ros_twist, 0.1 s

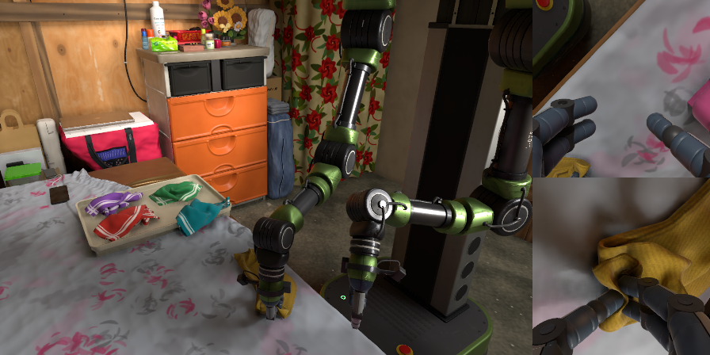R 519 -23 493, -26 -28 -93, -63 -68 38, 0, tips 0 -7 144, 12 6 148, -12 6 147. L 430 170 592, 0 0 -100, 74 67 0, 45, tips 0 32 146, 12 -30 146, -12 -30 147. Base. Camera 919 585 1192, -48 -77 -41, -85 53 0

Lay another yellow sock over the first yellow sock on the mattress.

right_twist: {linear: {x: 0.002, y: 0.001, z: 0.014}, angular: {x: 0.37, y: -0.34, z: 0.00}}
right_gripper: {position: 0.000}
right_thumb: {thumb_x: 0.000, thumb_y: 0.000, thumb_z: 0.000}
right_index: {index_x: 0.000, index_y: 0.000, index_z: 0.000}
right_middle: {middle_x: 0.000, middle_y: 0.000, middle_z: 0.000}
left_twist: {linear: {x: 0.000, y: 0.000, z: 0.000}, angular: {x: 0.00, y: 0.00, z: 0.00}}
left_gripper: {position: 0.045}
left_thumb: {thumb_x: 0.000, thumb_y: 0.000, thumb_z: 0.000}
left_index: {index_x: 0.000, index_y: 0.000, index_z: 0.000}
left_middle: {middle_x: 0.000, middle_y: 0.000, middle_z: 0.000}
cmd_vel: {linear: {x: 0.000, y: 0.000}, angular: {z: 0.00}}
